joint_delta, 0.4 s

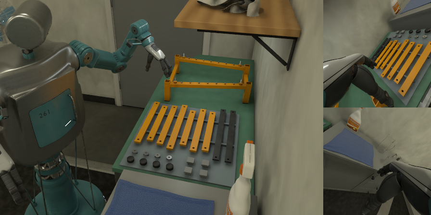R joints 144 86 -107 139 79 -89 64, 401 -340 264, 0 0 -100, 98 -21 0, 96, tips 15 -12 123, 21 106 124, 4 106 125. L joints -4 54 60 130 75 -107 8, 336 476 217, 0 0 -100, -100 0 0, 96, tips 15 12 123, 21 -106 124, 4 -106 125. Torso joints 249. Base. Camera 1004 -555 852, -44 70 -57, 85 53 -1

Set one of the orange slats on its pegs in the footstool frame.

R538497493497522486496500i500500500 L505495509505504492499500 T489 B500500500
